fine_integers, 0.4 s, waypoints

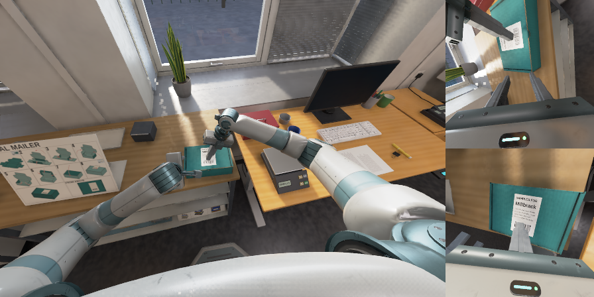R 587 -8 104, 2 37 -93, -2 -93 -37, 0. L 526 113 152, 64 -2 -77, -77 2 -64, 55. Base. Head -9 52. Camera 129 -11 756, 61 -9 -79, -15 -99 0
58663,-787,10418,-27598,320,-158,0,52638,11254,15186,-17946,18507,-6674,5489,0,0,0,-1499,9068

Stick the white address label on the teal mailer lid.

57991,-760,8711,-27594,312,-44,0,54716,19648,17740,-21686,18846,-6735,8462,6,-44,4,-1494,9060
